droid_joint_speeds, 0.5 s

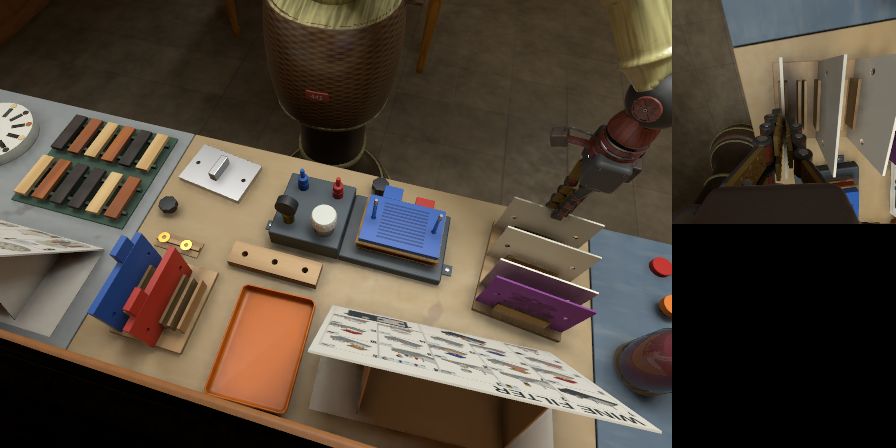R joints -51 50 1 80 1 48 -31, 485 557 138, 0 1 -100, 99 -15 0, 3. Torso joints 284. Base. Camera 983 227 785, -49 -10 -87, -23 97 2

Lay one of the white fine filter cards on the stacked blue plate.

[0.01, -0.14, -0.03, 0.04, 0.02, 0.11, -0.02, 1.00, 0.000, 0.000, 0.000, 0.000]
